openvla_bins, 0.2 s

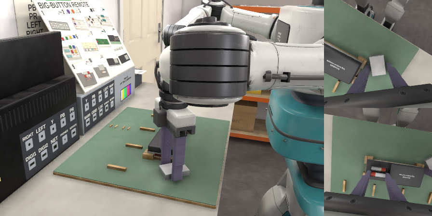R 29 40 902, -4 93 35, -27 33 -90, 49. L 22 148 715, -3 94 35, 38 34 -86, 57. Base. Camera 1267, 3 -93 -36

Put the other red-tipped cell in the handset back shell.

128 128 128 128 128 128 117 128 128 128 128 128 128 69 128 128 128
